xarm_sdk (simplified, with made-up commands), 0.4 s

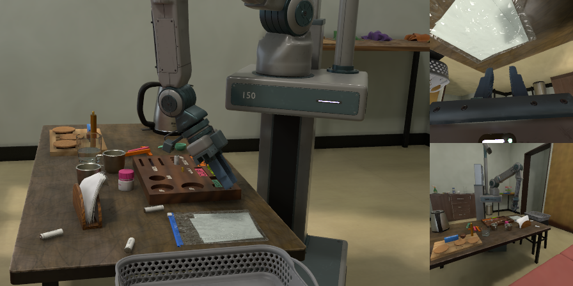R 347 -68 100, 2 59 -81, -100 3 0, 26. Base. Camera 1535 203 512, -94 -24 -26, -26 96 4
arm.set_servo_cartesian([347.3, -67.8, 100.4, 180.0, 36.2, -91.8])
arm.set_gripper_position(200)
base.move(0.0, 0.0, 0.0)

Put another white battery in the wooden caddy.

arm.set_servo_cartesian([337.6, -138.2, 80.5, 180.5, 11.2, -72.2])
arm.set_gripper_position(247)
base.move(-0.1, 0.0, 0.0)
